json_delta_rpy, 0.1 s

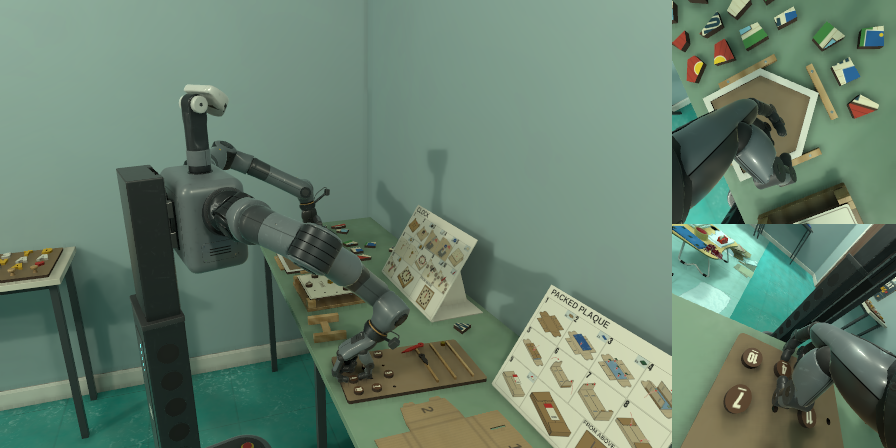R 294 -401 10, 1 0 -100, -87 49 -1, 11, tips 17 27 108, 26 65 109, 6 44 75, -13 40 66. L 601 355 107, 8 -70 -71, -8 -71 70, 14, tips 17 -25 107, 26 -68 109, 6 -44 74, -13 -40 67. Base. Camera -291 -1381 830, 46 83 -32, 87 -49 -2

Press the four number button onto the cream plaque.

{"right": {"position": {"x": 0.0, "y": -0.5, "z": -0.2}, "grip": 0.00, "thumb": {"thumb_x": 0.8, "thumb_y": 2.6, "thumb_z": -1.0}, "index": {"index_x": 0.0, "index_y": -2.2, "index_z": -0.5}, "middle": {"middle_x": 0.0, "middle_y": 0.1, "middle_z": -1.7}, "ring": {"ring_x": 0.1, "ring_y": 0.0, "ring_z": -2.1}}}
